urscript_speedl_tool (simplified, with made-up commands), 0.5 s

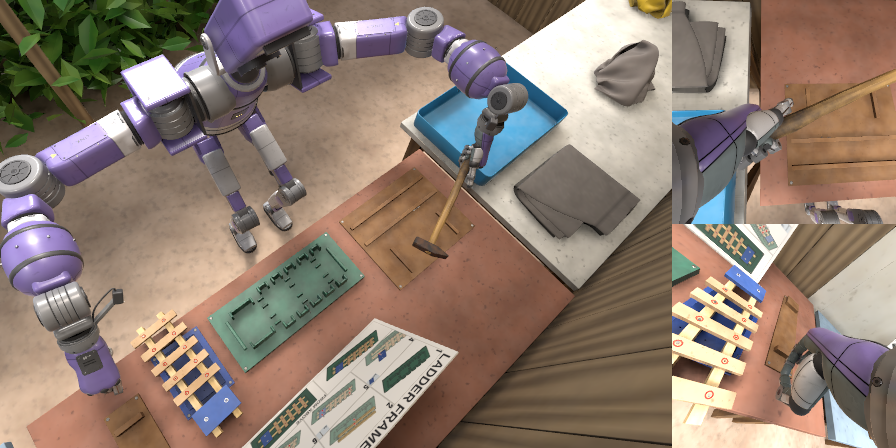R -400 903 53, -18 98 -9, 47 0 -88, 0, tips 17 39 106, 20 51 108, 7 45 65, -10 42 57. L 375 862 593, -71 70 1, -63 -65 42, 0, tips 64 -97 79, 22 -38 63, 5 -41 52, -12 -41 47. Base. Camera 1770, 7 90 42, 100 -8 0

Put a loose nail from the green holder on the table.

right: speedl(in_tool([-0.028, 0.010, 0.113, 0.00, -0.01, 0.01]), a=5)
right: rq_move(255)
right: set_thumb([0.000, 0.000, 0.000])
right: set_index([0.000, 0.000, 0.000])
right: set_middle([0.000, 0.000, 0.000])
right: set_ring([0.000, 0.000, 0.000])
left: speedl(in_tool([0.000, 0.000, 0.000, 0.00, 0.00, 0.00]), a=5)
left: rq_move(255)
left: set_thumb([0.000, 0.000, 0.000])
left: set_index([0.000, 0.000, 0.000])
left: set_middle([0.000, 0.000, 0.000])
left: set_ring([0.000, 0.000, 0.000])
set_base([0.000, 0.000, 0.000])
